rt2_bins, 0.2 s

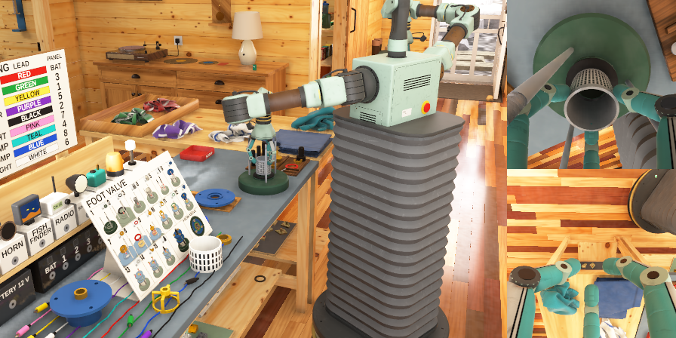R 372 -500 1170, 0 0 -100, 0 100 0, 30, tips 0 -23 146, 20 12 147, -20 12 147. L 392 288 890, 0 0 -100, 48 -88 -1, 53, tips 0 35 146, 30 -17 146, -29 -17 146. Base. Camera -1099 1510 1601, 73 -58 -36, -62 -78 -1

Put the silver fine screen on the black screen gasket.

0 128 128 128 128 128 128 201 128 128 128 128 128 128 128 128 128 128 127 125 128 128 128 187 128 128 128 128 128 128 128 128 128 128 128 128
